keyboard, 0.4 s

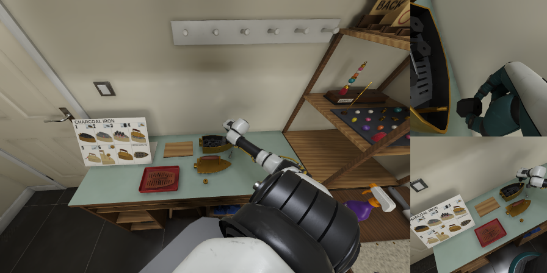R 163 637 660, 29 90 33, -58 -10 81, 11, tips 15 28 124, 16 64 125, 7 44 65, -9 40 58, -21 41 52. Base. Camera 761, 0 72 70, 100 0 0

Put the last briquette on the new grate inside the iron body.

> a56 f17 s4 q5 x11 middle 0 1 -2 ring -1 1 -1 little 0 1 -1
